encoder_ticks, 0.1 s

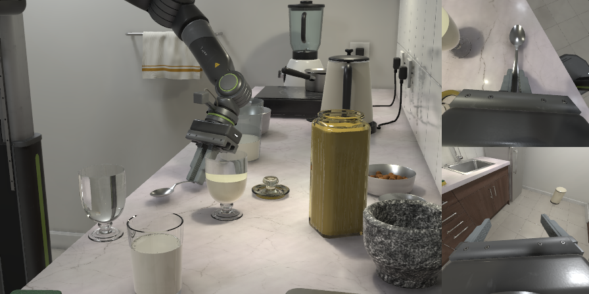R joints 10 21 97 53 -44 140, 617 -246 200, 81 44 -38, 51 -85 11, 110. L joints -27 60 55 -51 52 -107, 227 655 28, 51 -28 -81, -50 -86 -2, 13. Torso joints 945. Camera 1315 961 382, -94 -22 -25, -22 97 -1
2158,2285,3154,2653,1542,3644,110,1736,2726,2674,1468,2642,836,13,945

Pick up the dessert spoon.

2158,2286,3155,2654,1542,3645,110,1665,2738,2772,1532,2522,857,0,945
